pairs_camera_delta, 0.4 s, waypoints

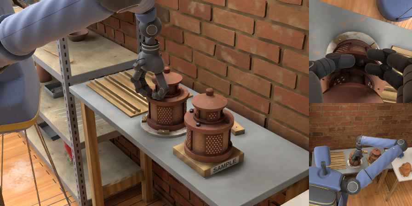R -13 -25 1570, 0 88 48, -73 -33 60, 18, tips 0 -21 159, 15 19 160, -15 20 160. Base. Camera 826, -3 -89 -45

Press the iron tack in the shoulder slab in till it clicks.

position x=-8 y=-21 z=+10 rotation rx=+2.2 ry=+13.2 rz=+5.1 grip=-1 thumb thumb_x=+0 thumb_y=-1 thumb_z=+0 index index_x=+0 index_y=+0 index_z=+0 middle middle_x=+0 middle_y=+0 middle_z=+0 | base forward=+0 left=+0 turn_left=+0.0
